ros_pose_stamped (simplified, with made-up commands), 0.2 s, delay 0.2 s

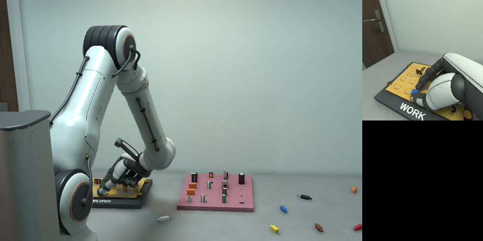R 662 101 47, -5 66 -75, 98 19 11, 0, tips 32 50 178, 31 83 180, 8 57 91, -14 53 83, -30 53 77. Base. Camera -658 -344 593, 96 14 -23, 13 -99 -3
pose: {position: {x: 0.6623, y: 0.1010, z: 0.0470}, orientation: {x: -0.580, y: -0.734, z: -0.261, w: 0.237}}
gripper: {position: 0.0000}
thumb: {thumb_x: 0.0318, thumb_y: 0.0498, thumb_z: 0.1785}
index: {index_x: 0.0315, index_y: 0.0835, index_z: 0.1796}
middle: {middle_x: 0.0075, middle_y: 0.0574, middle_z: 0.0910}
ring: {ring_x: -0.0137, ring_y: 0.0535, ring_z: 0.0833}
little: {little_x: -0.0301, little_y: 0.0535, little_z: 0.0773}
base: {forward: 0.0000, left: 0.0000, turn_left: 0.000}

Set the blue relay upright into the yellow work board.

pose: {position: {x: 0.6614, y: 0.1018, z: 0.0458}, orientation: {x: -0.580, y: -0.734, z: -0.259, w: 0.238}}
gripper: {position: 0.0051}
thumb: {thumb_x: 0.0321, thumb_y: 0.0446, thumb_z: 0.1787}
index: {index_x: 0.0315, index_y: 0.0866, index_z: 0.1796}
middle: {middle_x: 0.0076, middle_y: 0.0575, middle_z: 0.0910}
ring: {ring_x: -0.0142, ring_y: 0.0536, ring_z: 0.0835}
little: {little_x: -0.0292, little_y: 0.0532, little_z: 0.0776}
